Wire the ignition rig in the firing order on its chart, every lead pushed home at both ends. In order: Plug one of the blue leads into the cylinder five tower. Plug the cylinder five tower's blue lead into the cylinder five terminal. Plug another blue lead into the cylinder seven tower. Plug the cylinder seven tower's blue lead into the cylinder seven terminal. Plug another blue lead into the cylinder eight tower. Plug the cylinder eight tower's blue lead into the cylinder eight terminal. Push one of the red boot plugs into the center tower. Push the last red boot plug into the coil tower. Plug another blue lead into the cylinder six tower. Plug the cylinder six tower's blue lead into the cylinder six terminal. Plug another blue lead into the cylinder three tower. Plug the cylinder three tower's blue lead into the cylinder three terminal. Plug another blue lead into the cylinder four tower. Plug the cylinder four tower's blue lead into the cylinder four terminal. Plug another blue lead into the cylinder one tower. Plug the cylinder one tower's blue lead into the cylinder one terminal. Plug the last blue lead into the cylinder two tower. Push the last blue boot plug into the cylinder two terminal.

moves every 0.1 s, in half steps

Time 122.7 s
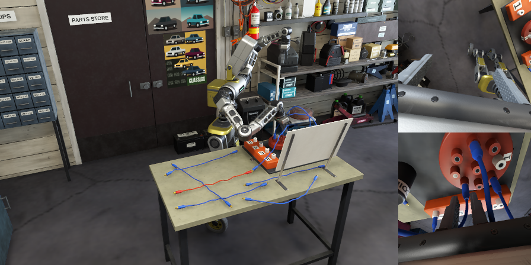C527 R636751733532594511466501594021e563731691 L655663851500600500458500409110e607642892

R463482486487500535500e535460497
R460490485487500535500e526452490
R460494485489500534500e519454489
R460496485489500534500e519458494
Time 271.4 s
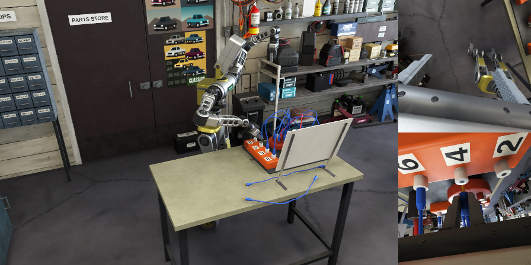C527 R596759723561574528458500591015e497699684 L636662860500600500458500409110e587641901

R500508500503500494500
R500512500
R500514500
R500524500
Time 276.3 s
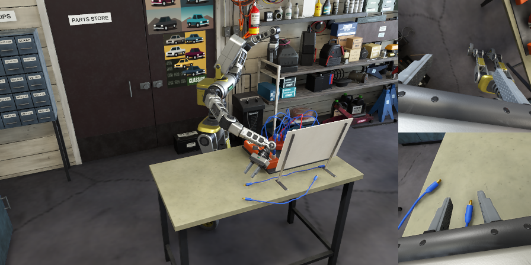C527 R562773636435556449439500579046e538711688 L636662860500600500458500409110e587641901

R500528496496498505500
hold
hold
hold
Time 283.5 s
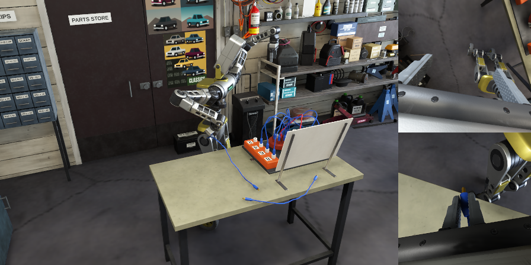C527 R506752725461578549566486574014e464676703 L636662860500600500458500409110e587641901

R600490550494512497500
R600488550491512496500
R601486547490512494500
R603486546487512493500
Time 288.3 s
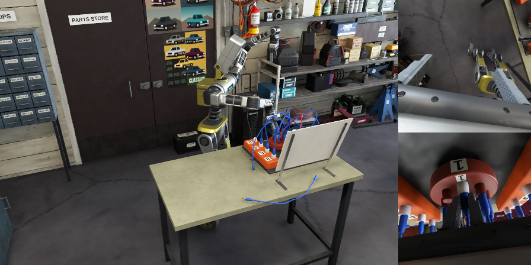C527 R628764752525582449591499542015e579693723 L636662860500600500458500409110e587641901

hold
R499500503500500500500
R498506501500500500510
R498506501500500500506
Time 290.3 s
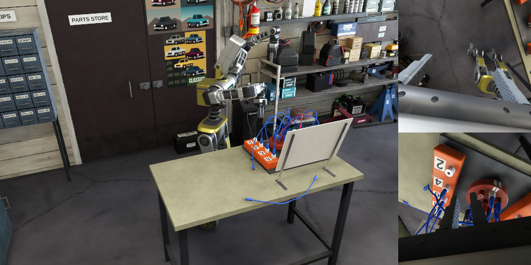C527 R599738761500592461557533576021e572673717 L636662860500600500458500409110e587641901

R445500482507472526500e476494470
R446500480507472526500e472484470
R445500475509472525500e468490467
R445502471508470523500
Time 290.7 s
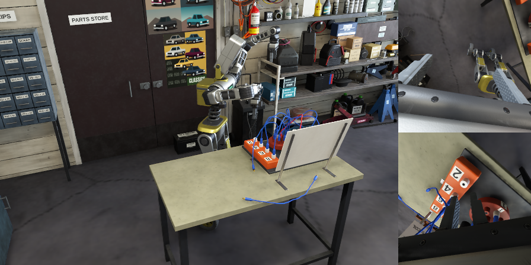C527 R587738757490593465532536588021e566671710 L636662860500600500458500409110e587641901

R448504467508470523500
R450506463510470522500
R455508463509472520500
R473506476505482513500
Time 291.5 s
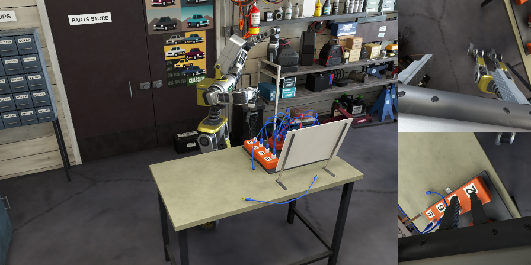C527 R574739748482593469503532595021e557675700 L636662860500600500458500409110e587641901

R464510458508472514500
R455512447511468517500
R455512447511466517500
R454512450509466516500
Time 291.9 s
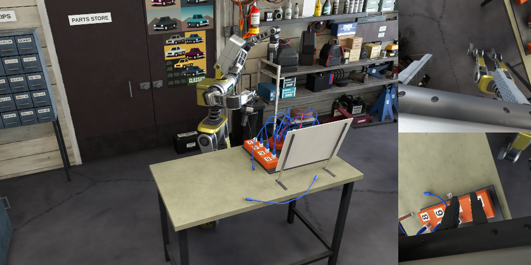C527 R567741739478593471481525595021e544679691 L636662860500600500458500409110e587641901

R454512450508464514500e431514469
R456512444508464514500e423514472
R461514441508464514500e420518475
R468516438507464512500
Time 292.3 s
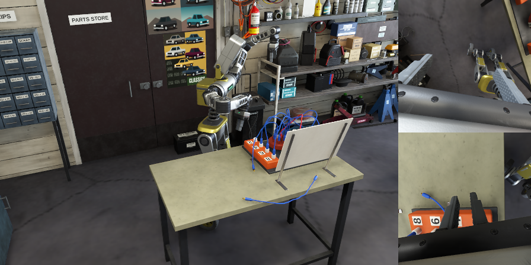C527 R557744728476593471455516588021e527683684 L636662860500600500458500409110e587641901

R477518433506464511500
R488520429506462511500
R499522428505462509500
R511524428504462507500
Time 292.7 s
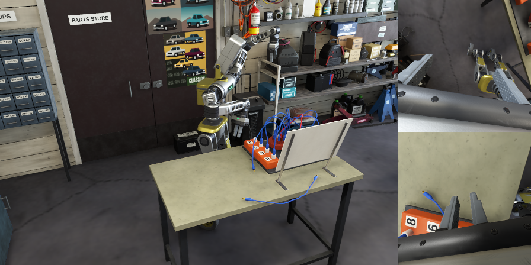C527 R553749711477592469429506570021e511688682 L636662860500600500458500409110e587641901

R521524429503460505500
R525524429501460506500
R527524428498460505500
R527522428497460504500
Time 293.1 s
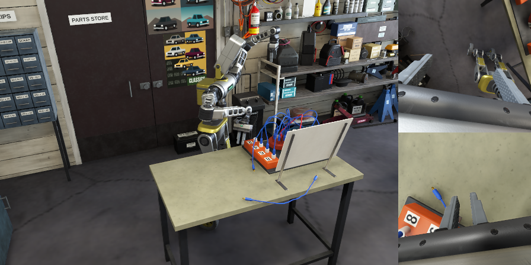C527 R558754695483592464412502547021e504691682 L636662860500600500458500409110e587641901

R525522429497462504525
R527526433495462503500
R531532435494460501500
R539538447491460500500
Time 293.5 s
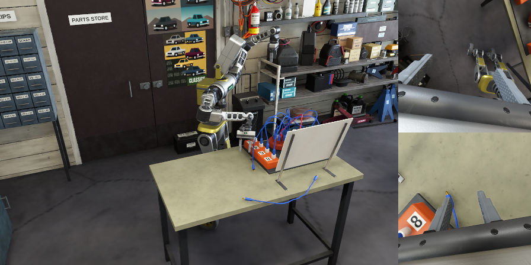C527 R564760680492590458402501520046e501693683 L636662860500600500458500409110e587641901

R543546463489462501500e525500500
R549554485488462500500
R548554504488466500500
R540550515490474499500
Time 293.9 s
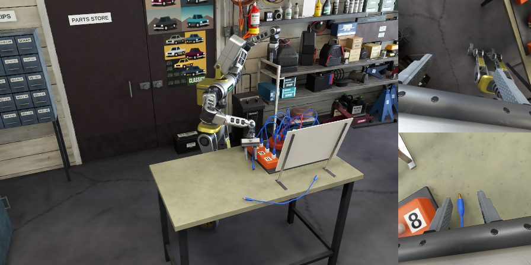C527 R573771676504587450400500492046e509694682 L636662860500600500458500409110e587641901

R532538517493484499500
R517522511
hold
hold
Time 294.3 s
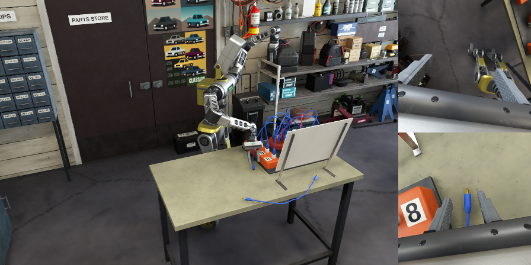C527 R578776678507585448401500485046e515696682 L636662860500600500458500409110e587641901

hold
R500518500500496500482
R500538500502494499500
R500542500
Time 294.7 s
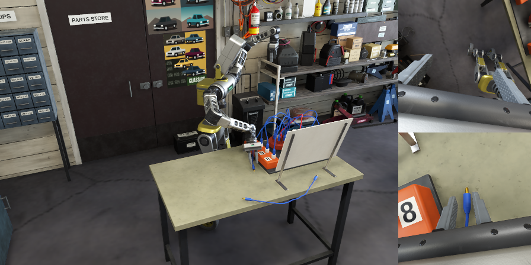C527 R578780678509585448401500483028e515697682 L636662860500600500458500409110e587641901

R500534500500498500500
R500526500
R499520498
R500510500
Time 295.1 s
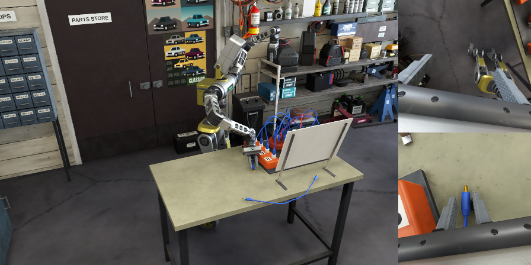C527 R578786678509585448402500482028e518699682 L636662860500600500458500409110e587641901

hold
R500500500
R500500500500500500472
hold
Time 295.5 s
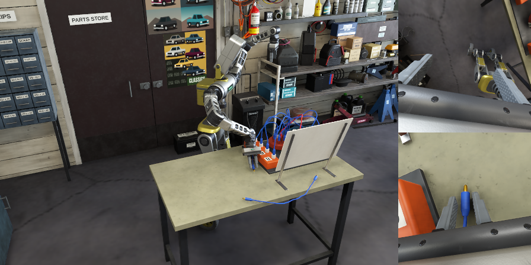C527 R578787678509585448402500482028e518700682 L636662860500600500458500409110e587641901

hold
hold
R498496501502500499500
R494476506504504498500
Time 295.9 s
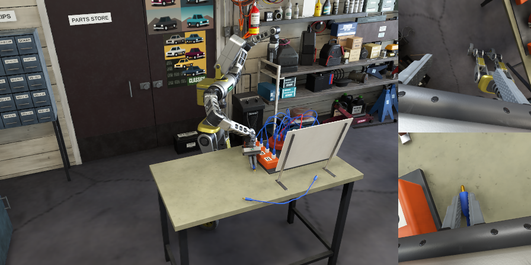C527 R577786678509586449402501483015e517699682 L636662860500600500458500409110e587641901

R490452510508508498500
R485436515514518497500
R484432516519526497500
R481430520521530497500e466476500
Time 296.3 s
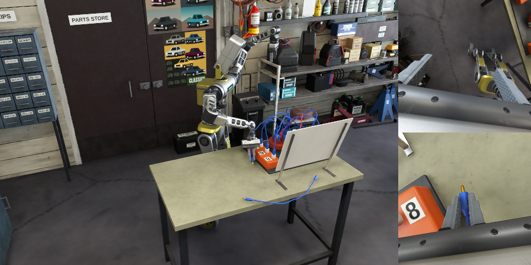C527 R574772681505591458400504498015e510696682 L636662860500600500458500409110e587641901

R480436522521530497500e471478502 Le499496503
R488460516512520498500
hold
R500500500
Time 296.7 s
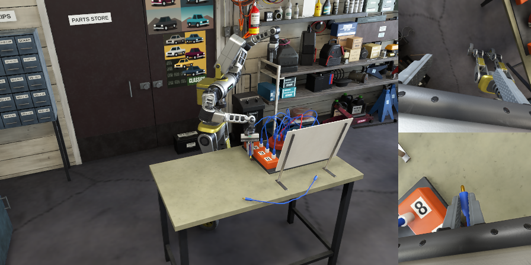C527 R572765684502594465401505510015e505693682 L636662860500600500458500409110e587641902

hold
hold
hold
R487486518505508502500
R473470538510518501500
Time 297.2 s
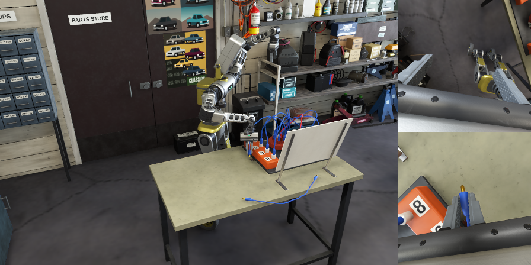C527 R570763687500594467401505514015e505693682 L636662860500600500458500409110e587641902

R465458558512526500500
R466454571514532501500
R473456583514536501500
R482460592513536499500
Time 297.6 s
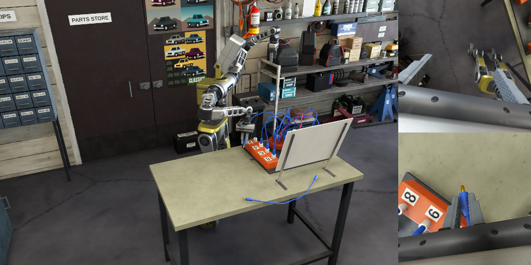C527 R564754703493597477407502537015e503691682 L636662860500600500458500409110e587641902

R491466601512536500500
R499470603511538499500e564472501
R511472603510538497500
R521472605509538495500
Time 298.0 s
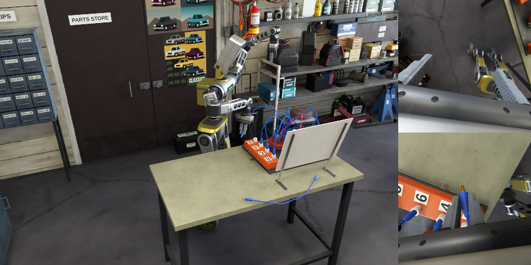C527 R565747724490599486421501561015e515686682 L636662860500600500458500409110e587641901

R537476601506538494500
R554480594504536491500
R568486583505536488500
R579490573504536486500e593478540
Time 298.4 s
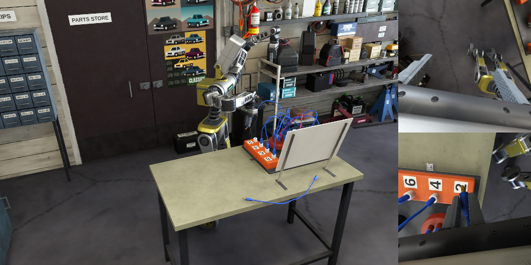C527 R577743744494599491441504580015e538681688 L636662860500600500458500409110e587641901

R586492565501536486500
R587494559501536486500
R589498554502534483500
R589500549500532479500
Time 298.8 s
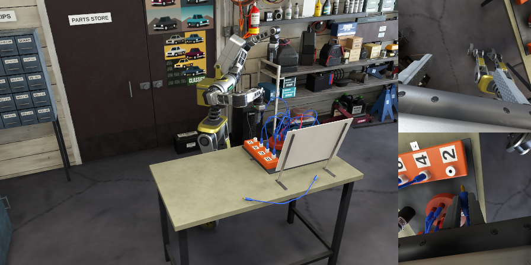C527 R596742756503600492464509593015e555678698 L636662860500600500458500409110e587641901

R589502545499532478500
R588504543499532478500e549492548
R586504540501530477500
R585502538500530475500
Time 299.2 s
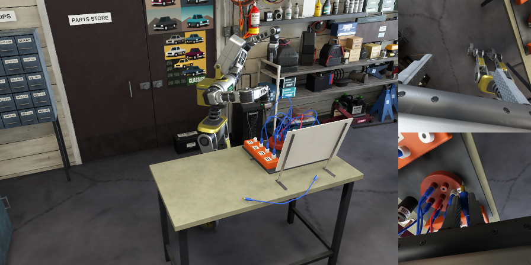C527 R615743765517598489489513599015e567677709 L636662860500600500458500409110e587641901

R583502534500528475500
R582504533499526473500
R581506524501526472500
R580508518502526470500
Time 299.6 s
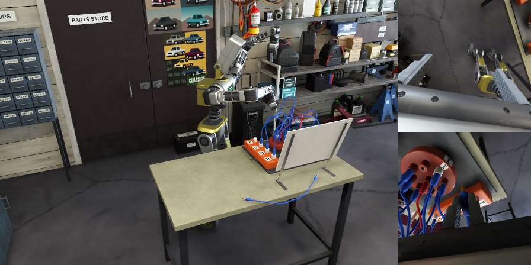C527 R632744771533593484512513598015e575679719 L636662860500600500458500409110e587641901

R580512509502524470500e523510538
R579514502502522470500
R578514496502522470500
R575518491501522468500
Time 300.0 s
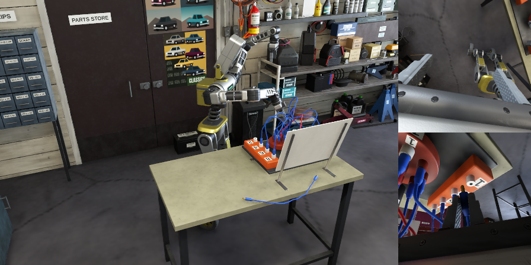C527 R649747772550584477531507595015e580682727 L636662860500600500458500409110e587641901

R574522489502520467500
R567528489502516470500
R553534489500510479500e512530526
R536540491500504491500
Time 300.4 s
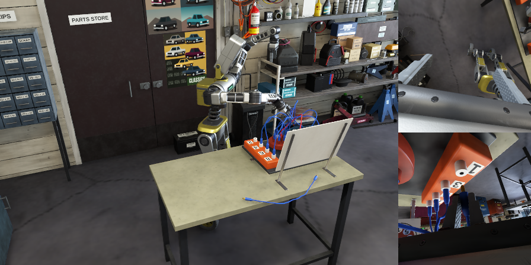C527 R663753770562574472542499591015e583689733 L636662860500600500458500409110e587641901

R519536497
R506530499
R502518499
hold
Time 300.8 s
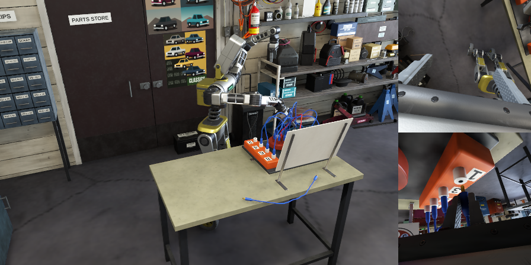C527 R664759770562573472542499591015e584694735 L636662860500600500458500409110e587641901

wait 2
R499500498
R497502499
R497506499502500499500
R496512497
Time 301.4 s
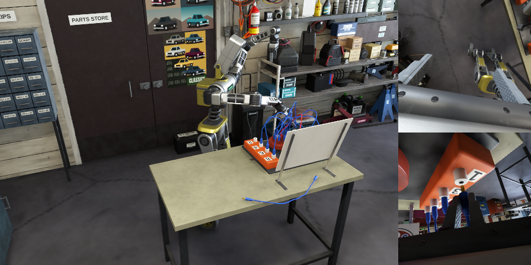C527 R664759770562573472542499591015e584694735 L636662860500600500458500409110e587641901

R499512498
R500518500
R497532504
R495540503500500504500
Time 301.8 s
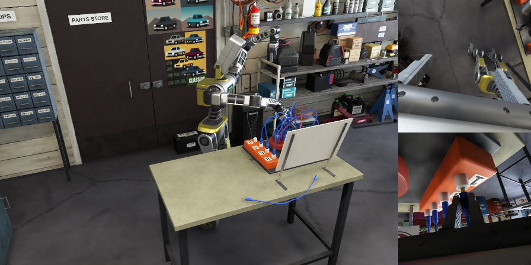C527 R664763770563573473542498591015e584697735 L636662860500600500458500409110e587641901

R493542504502498508500e503518510
R493542504e501514506
R491534505
R495524503504500507500
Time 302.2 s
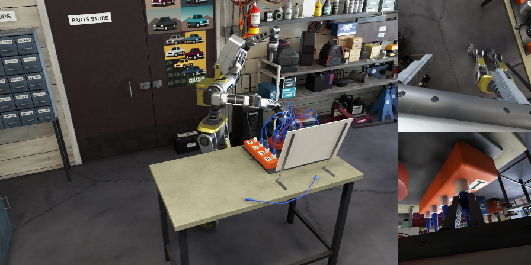C527 R664765770563573472541499591015e584698736 L635662860500600500458500409110e587641901

R497504499502500504500
R499496498501500502500
R499494498
hold
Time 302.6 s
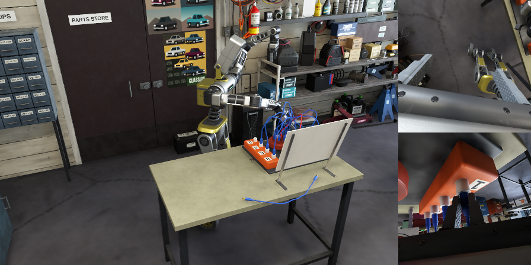C527 R664765770563573473541499591015e584697735 L636663860500600500458500409110e587642901

hold
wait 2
R499500498
R497506499500502500510
R497508499501502502506
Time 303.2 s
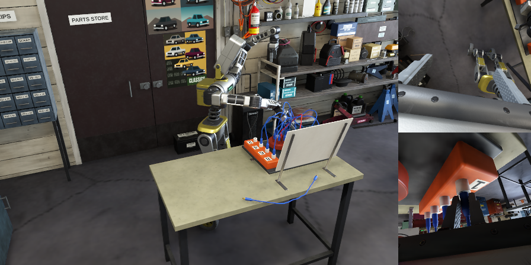C527 R663765769562573473542499591024e584698735 L636662860500600500458500409110e587641901

R496502502
R489478506499500498500
R476454511e497466486
R459442516e493450483
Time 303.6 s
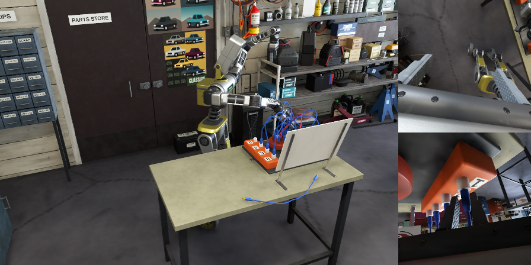C527 R661761771563573472542499591021e584695734 L636662860500600500458500409110e587641901

R441442521e491452480 Le500502500
R423448522e487460473
R414450518e487458475
R404462507e483464468
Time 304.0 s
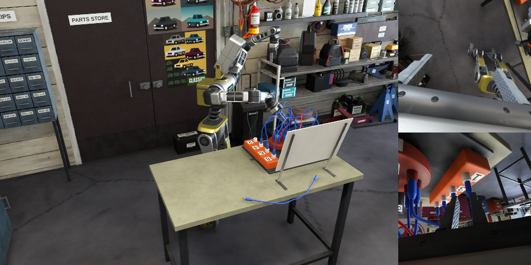C527 R645749775563573472542498591021e581685729 L636662860500600500458500409110e587641901

R400468493e479466466
R401474477501500502500
R402480467501500506500
R409486463503502519500
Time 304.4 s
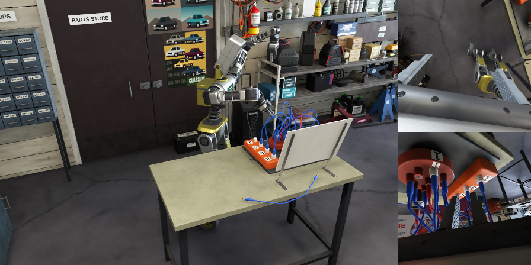C527 R624743771562574473541499591021e575679720 L636662860500600500458500409110e587641901

R417494461508502532500e459482445
R421496459509502538500
R419498456509502538500
R415502453511502537500
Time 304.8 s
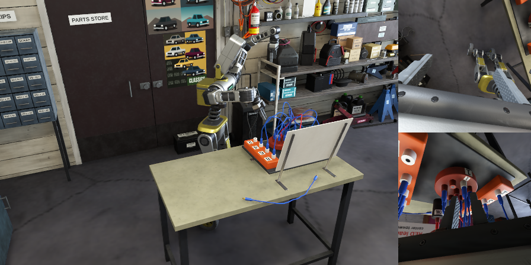C527 R608742764545586477542502591021e565676707 L636662860500600500458500409110e587641901

R411504451511502537500
R408506445509500538500
R406506440509500536500
R406506437509502534500e408510445
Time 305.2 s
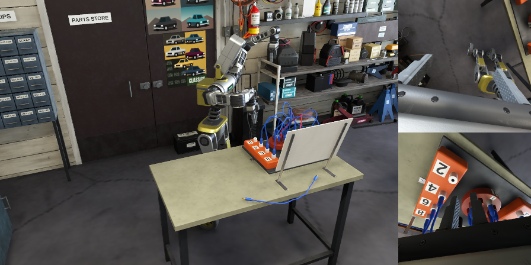C527 R587743751517597485541507591021e549678694 L636662860500600500458500409110e587641901

R409508434508502532500e403514453
R414510431506500528500e396520456
R422512433506500524500
R450508459504500516500
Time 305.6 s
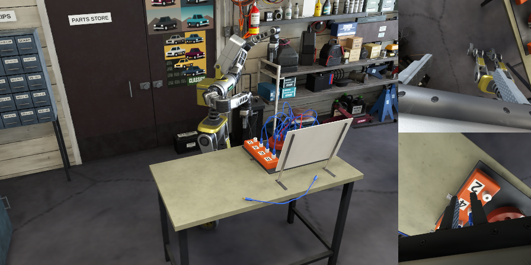C527 R568745737497599490540510591021e527682684 L636662860500600500458500409110e587641901

R483502486
R499500498
hold
R496502493
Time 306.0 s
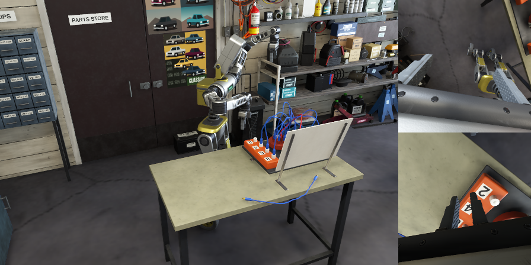C527 R566745735494599491539511591021e524683684 L636662860500600500458500409110e587641901

R472506465502500508500
R447512436503500514500
R440518416504500516500
R449522407503500514500
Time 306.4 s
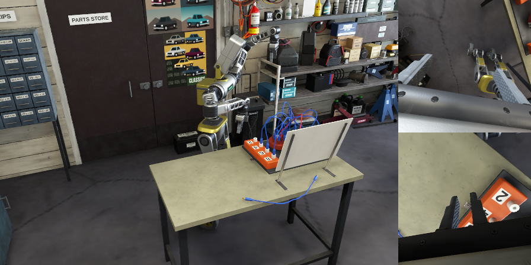C527 R557747723486599493539512592021e508688682 L636662860500600500458500409110e587641901

R465524403503500510500
R477526399502498508500
R480528397501498506500
R483528398500498504500
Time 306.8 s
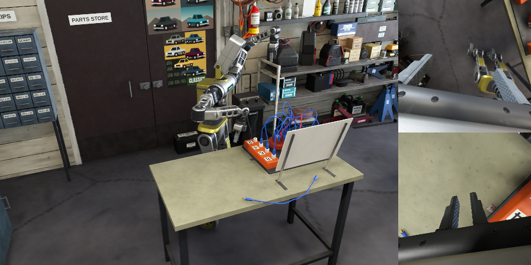C527 R551752704480598496537512592021e492693685 L636662860500600500458500409110e587641901

R485528399498498501500
R487528398496498497500
R484528397497498495500
R484528397498498492500
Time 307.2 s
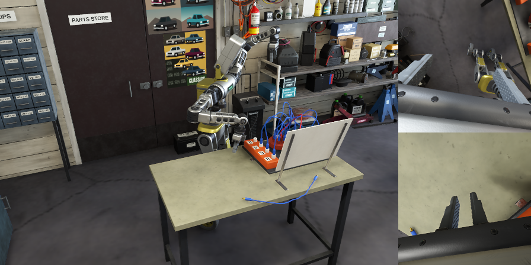C527 R546759680480598495536512593021e486695687 L636662860500600500458500409110e587641901

R484528397496498489500
R486528396495496487500
R487528398494496485500
R487528398492496481513
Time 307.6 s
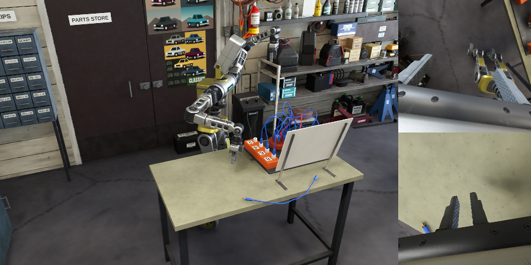C527 R543765658489599493535510593021e483696688 L636662860500600500458500409110e587641901

R485528399493498479500
R485528399494498476500
R487530398492496473500
R490530398491496471500
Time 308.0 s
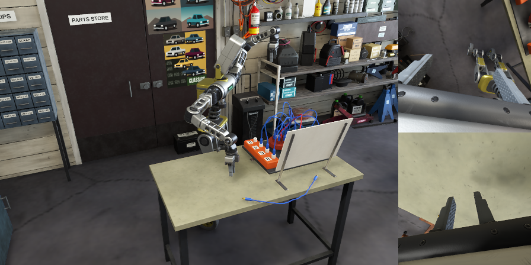C527 R539772636506599488535509593034e484696688 L636662860500600500458500409110e587641901

R490528403490496469500
R490524407490496469500
R491520421491498475500
R496514438492500486500
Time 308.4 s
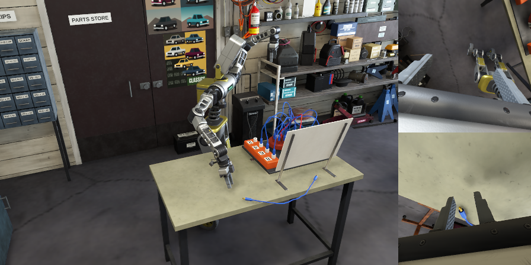C527 R536777616527595483534507594034e490697685 L636662860500600500458500409110e587641901

R501508468496500493500e531504490
R503504489
hold
hold
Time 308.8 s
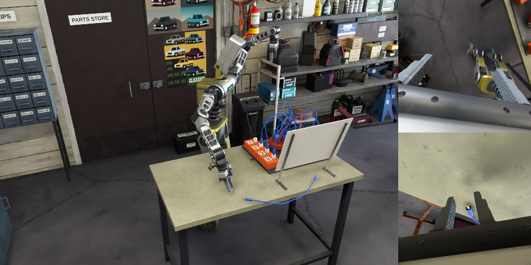C527 R536778612530594481534508594034e495698684 L636662860500600500458500409110e587641901

hold
hold
B505500500
B517500500
B533500500
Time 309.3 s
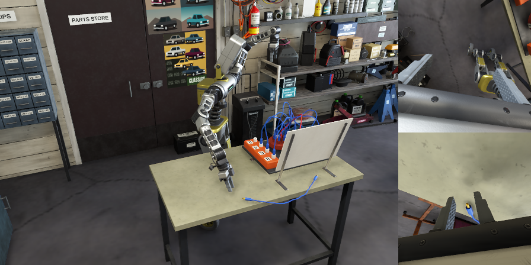C527 R538778611530594481534508594034e498698683 L637662859501600500458500409110e590641900

B544500500
B547500500
R500500500 B541500500
B527500500
